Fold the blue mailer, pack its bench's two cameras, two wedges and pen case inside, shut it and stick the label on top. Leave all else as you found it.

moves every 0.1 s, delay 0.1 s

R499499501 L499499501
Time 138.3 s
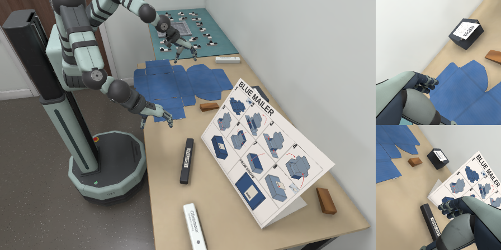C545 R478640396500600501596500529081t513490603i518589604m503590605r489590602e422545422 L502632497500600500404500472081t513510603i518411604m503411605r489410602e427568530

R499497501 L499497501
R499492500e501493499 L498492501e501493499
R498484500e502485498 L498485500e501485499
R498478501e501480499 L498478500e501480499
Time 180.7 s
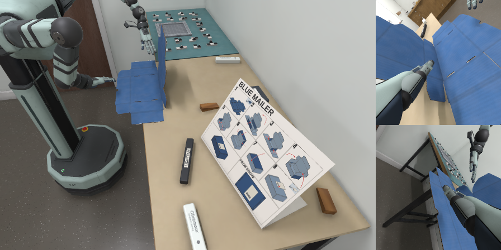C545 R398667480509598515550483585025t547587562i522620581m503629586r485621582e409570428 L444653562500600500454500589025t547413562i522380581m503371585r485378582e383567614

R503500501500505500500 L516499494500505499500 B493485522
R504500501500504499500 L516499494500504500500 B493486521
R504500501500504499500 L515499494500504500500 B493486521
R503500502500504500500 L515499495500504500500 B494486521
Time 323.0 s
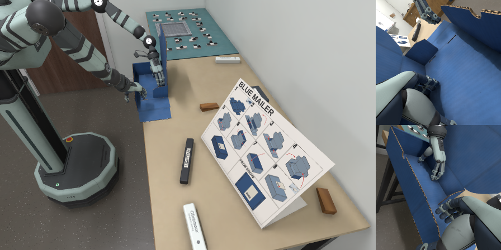C545 R444664463489599513578500563060t513503604i518576605m503576605r490576602e408556414 L462674515501600499458501591081t512508604i517414605m504414604r489413602e396586551

R513515511500497500500 L497512501m499499501
R509509507 L497513501
Lt501499500i500499500m499498502
R501500500
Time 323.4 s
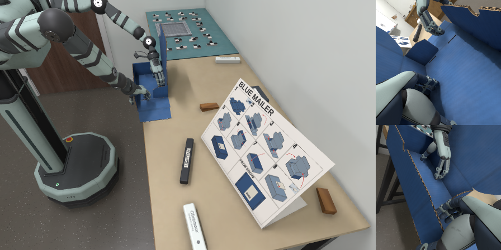C545 R447668466489599513576500565060t513503604i518576605m503576605r490576602e410560417 L462674515502600498458503591081t512509604i517414605m504415604r490413602e396587551

L497512501
Lt501498501i501499500
Lt500497501m498497502
R502501500 Lt500497501
R503501499 Lt500497501m497496503
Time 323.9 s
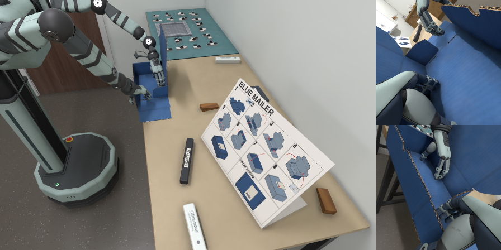C545 R447668466489599513576500565060t513503604i518576605m503576605r490576602e410561417 L462674515502600498458503591081t513509604i518414605m504415604r490413602e396588551

Lt500497501r500499499
Li499500500m497495502
Lt500497501
hold
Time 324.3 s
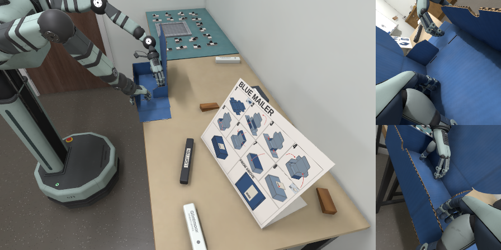C545 R448668466489599513576500565060t513503604i518576605m503576605r490576602e411561417 L462674515503600498458503591081t513508604i518413605m504415606r490413602e396588552

R502500500500498500500 Lt500497501m497494501r499499500
R506500502500492500500 Lm496494501
R510500504500486500500
R511500506500483500500 Lm496494501
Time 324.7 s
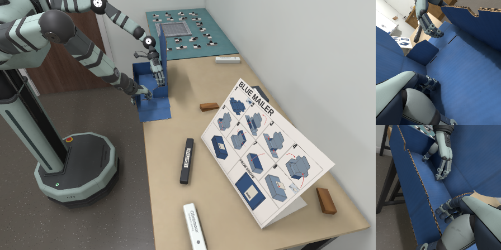C545 R449668466488599512570500571060t513503604i518576605m503576605r490576602e411562417 L462674515503600497459503591081t513508604i517413605m504415606r490412602e396588552

R510500507500483500500 Lm496493500
R510500508500483501500
R510500509500483501500 Lr500500501
R510499513501483500500
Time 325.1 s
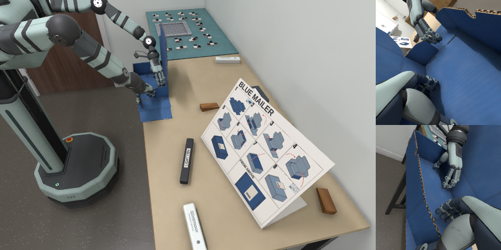C545 R453668470485599508547500588061t513502604i518576605m504575605r490576602e413567422 L463674515503600498458503591081t513507604i517413605m502413605r489412602e396588552

R511499517501485500500 Lr500501500
R512500522500491500500t499501501
R510500526
R505500528m500501500 Lm498495500
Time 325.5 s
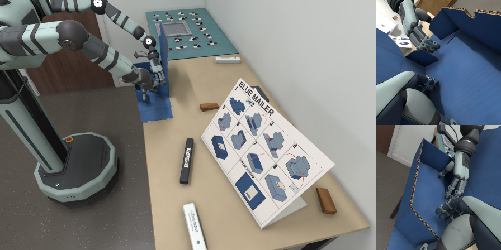C545 R458667477484599506533499594061t512502605i518576605m503575605r490576602e414572426 L463674515503600498458503591081t513507604i517413605m502413605r489413602e396588552

R499501528500500500500t500502500
R492500526t501503500i500497500m500499500r500497500 Lt500499500m499495500
R486501523t501509500i500494500m500497500r500494500 Lm499495501
R481501520t501515500i500491500m500495500 L496513500
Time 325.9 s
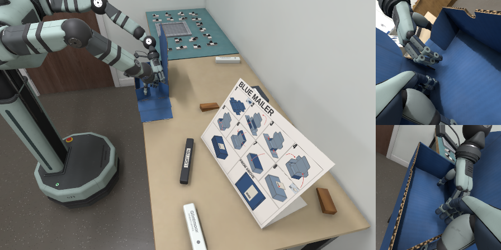C545 R456667489484599506533499594060t512502605i518574605m503575605r490575602e415573433 L463674515502600498458503591081t513507604i517413605m503413605r489413602e396588552

R480501515t501500500i500503500m500501500r500503500
R488500507t501495500
R496501501t501490499 Lm499496501
R500501499t501493499i500502500 L496514500
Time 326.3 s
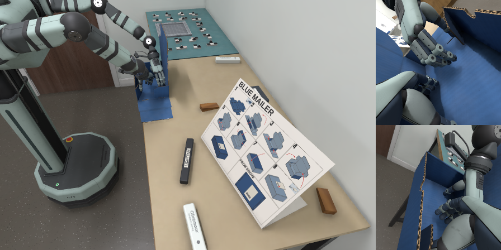C545 R449667494484599506533499594057t512506605i518575605m503575605r490575602e414570437 L463674515502600498458503591081t513507604i517413605m503412605r489413602e396588552

Rt502494499
Lt499499500m499496501
hold
Rt501499500
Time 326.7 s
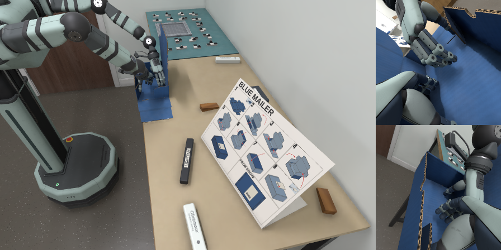C545 R449667494484599506533499594063t513501604i518576605m503576605r490576602e414570437 L463674515503600498458503591081t513508604i517413605m503413605r489413602e396588552

Lt499498500m499497501
Rt501500500
Rt501500500 Lt499497500
Rt501501500 Lt499496500
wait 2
Rt501501501 Lt499496501
Lt499495501m499499501
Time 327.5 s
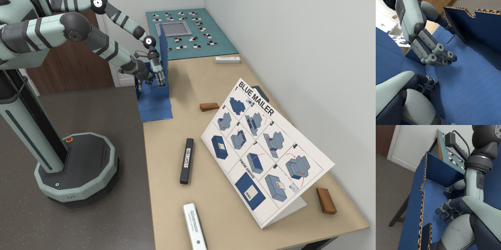C545 R449667494484599506533499594062t513502604i518576605m503576605r490576602e414570437 L463674515502600498458503591081t513508603i517413605m503412605r489413602e396588552

hold
Rt501501500 Lm499499501
R503501498t501498500i500503500m500503500r500503500
R515500489t501493500i500507500m500507500r500507500 Lm499500501
R525500478t501488499i500509500m500510500r500509500
R522500468t501486497i500510499m500511500r500508500
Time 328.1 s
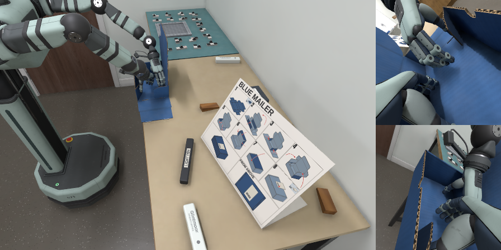C545 R452667492484599506533500594066t513500605i518579605m503578605r490579602e414571436 L463674515502600498458503591081t513508603i517413605m503412605r489413602e396588551

R513497466t500493498i500507499r500507500
R505484472r500505500 Lt498495501m499500502
R500471481e495476483 Lm499501502
R498464488e492471486
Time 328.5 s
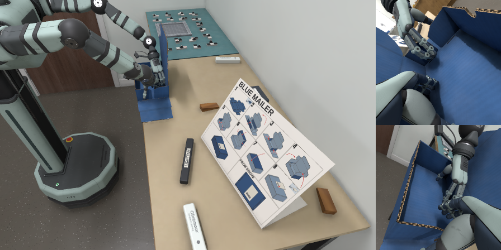C545 R458662478484599506533499594081t514489603i518588604m503589605r490590603e413567426 L463674515502600498458502591081t513508603i517413605m503412605r489413602e396588552

R498466493e492474491
R499480496499500501500e495485496 Lm500501502
hold
hold
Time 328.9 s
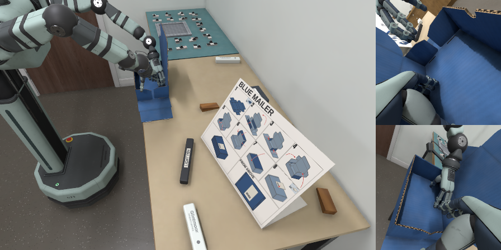C545 R457651475484599506533500594081t513489603i518588605m503589605r490590603e411559424 L463674515502600498458503591081t513508603i517413605m503412605r489413602e396588551

hold
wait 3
R501501501 Lr501500500
Lm500502502
hold
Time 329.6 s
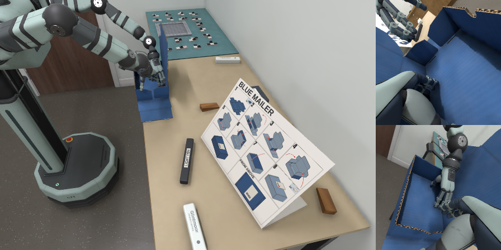C545 R457651476484599506533500594081t513489603i518588605m503589605r490590603e411560424 L463674515502600498458503591081t513508603i517413605m503413605r489413602e396588552

hold
Lr499500500
hold
hold
Lt498495501
hold
hold
Lm499502503
Lt497495501
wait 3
Lm500502501
hold
L495514501503500503500t499495500
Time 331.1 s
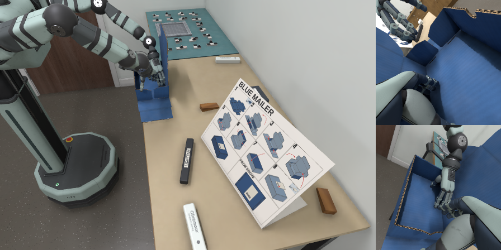C545 R457651476484599506533500594081t513489603i518588605m503589605r490590603e411560424 L463674515503600497458504591081t512508603i517413605m503414606r489413602e396588552

hold
hold
Lt499495501
hold
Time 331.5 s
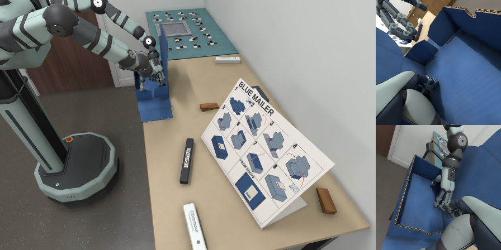C545 R457651476484599506533500594081t513489603i518588605m503589605r490590603e411560424 L463674515503600498458503591081t512508603i517413605m503413605r489413602e396587552

hold
Lt500495501
hold
hold
hold
hold
hold
Lt501495501
hold
hold
Lm500503502
hold
hold
hold
hold
hold
Lr501500500
Lt501495501
hold
hold
Lm500504502r499500500
Lt502495501
hold
hold
hold
Lm499504502
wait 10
Lm499505502
hold
hold
R501500491500505498500 L495513500
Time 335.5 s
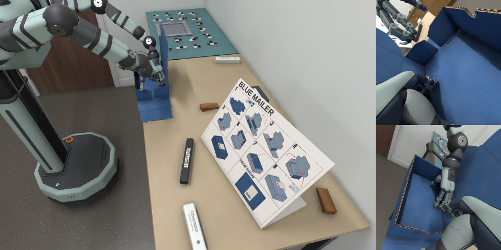C545 R457651476484599506533500594081t513489603i518588605m503589605r490590603e411560424 L463674515503600498458503591081t512508603i517413605m503413605r489413602e396587552

R503500478499512496500 L495512501m500505502
R504499469498516495500 L495510501
R504499467498517494500 L495509500
R503499468498517494500 L495508500t502496501
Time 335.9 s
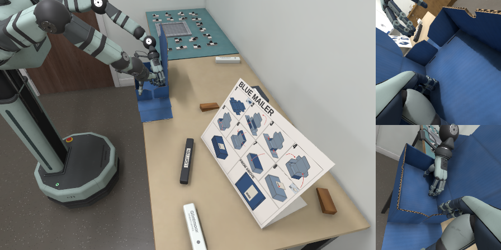C545 R459651466491599506550499587081t513489603i518588605m503589605r490590603e409555419 L463674515502600498458503591081t513507603i517413605m503413605r489413602e396587552

R503499468498518494500 L495507501
R504500471498518494500 L495506501t502497501
R506501476498517495500 L496505501
R513504484497516498500 L496504501m501504501
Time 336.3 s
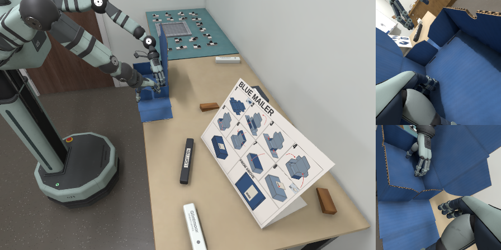C545 R461651452501600505571496570081t513489603i518588605m503589605r490590603e405550412 L463674515502600499458502591078t514504604i517413605m502414606r489413602e396586552

R523508494496516503500 L496503501t500501500
R530512503495516507500 L496502502t498504500
R532513509494515508500 L496501502
R528516510495514507500 L496500501m502504501
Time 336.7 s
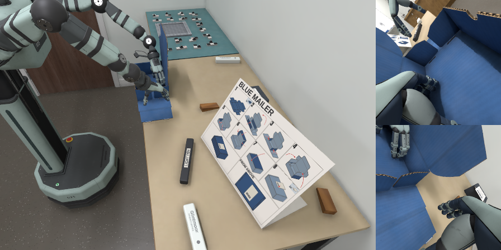C545 R472656450495600499586505551081t513489603i518588605m503589605r490590603e407553417 L462673515501600499458501591080t514506604i517413605m502414606r489413602e396586552

R523521509496512505500 L497498501m502504500
R515531506497507503500 L497498501
R507541504 L498497500m501501500
R501535501 Lm499497499
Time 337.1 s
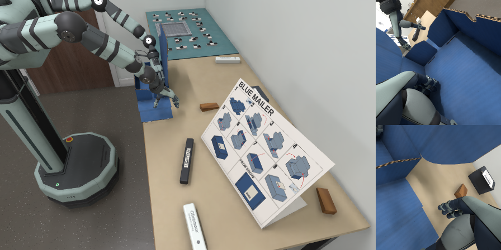C545 R481667453487599495591514538081t513489603i518588605m503589605r490590603e413566428 L462673515500600500458500591080t513508604i517413605m504417606r489413602e396585552

R499516500 L498498500m499496499
hold
Rm500502501
Rm500502501
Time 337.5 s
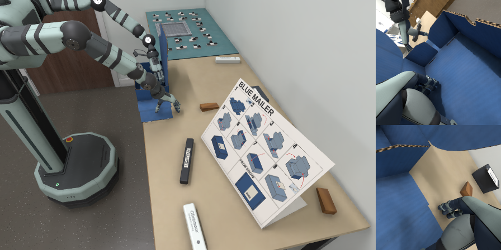C545 R482673453489599495592512538081t513489603i518588605m503588605r490590603e415573430 L461672515500600500458500591081t513508604i517413605m504414605r489413602e396584552

hold
L500500499
Rm500504501
hold
Rm500505501 L500500500
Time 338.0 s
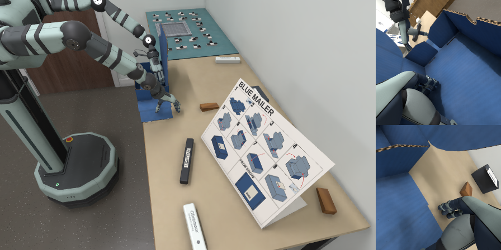C545 R482673453490599495592511538081t513489603i518588605m504588605r490590603e415573430 L462672515500600500458500591081t513508604i517413605m503414605r489413602e396584551

hold
Rm499506500
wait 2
R490504497m500507499
R484503496
R482503495
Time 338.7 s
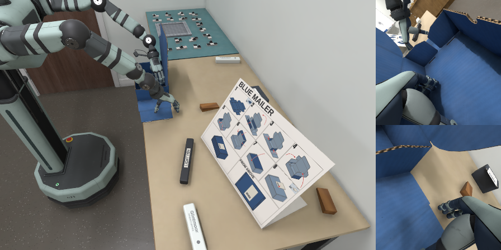C545 R480673453490599495592512538081t513489603i518588605m503594605r490590603e415572429 L462673515500600500458500591081t513508604i517413605m503414605r489413602e396585551

R481502495
R480501495m501493502
R481498495m501490503
R487483496m501489503
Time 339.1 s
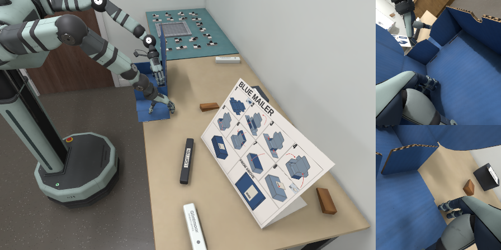C545 R473673451489599495592512538081t513489603i518589604m503598603r490590603e414568427 L462673515500600500458500591081t513508604i517413605m503414605r489413602e396584552

R494469496500499501500m500491502
R493473494503495497500m500497500
R486486492505489494500m500500499e493489475
R481491490506486493500m500502499e493494470
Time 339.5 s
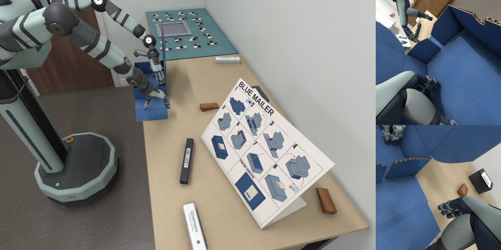C545 R470663449492600497590509543081t513489603i518588604m503588606r490590603e411558423 L462673515500600500458500591081t513508604i517413605m503414605r489413602e396584551

R478492488506486493500
R476492488506487492500t499500500m500501500
R476492489507487492500
R476492489507486493500
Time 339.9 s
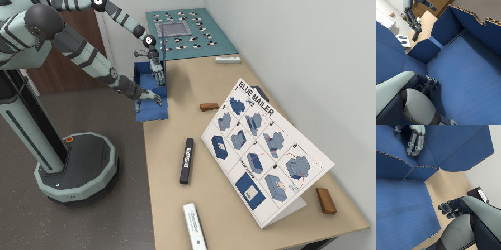C545 R461660444504600505579494561081t513489603i518588605m504590605r490590603e406555409 L462673515500600500458500591081t513508604i517413605m503414605r489413602e396584551

R476492488506486493500
R477491488506486492500
R478492489506487493500
R486495494504492496500
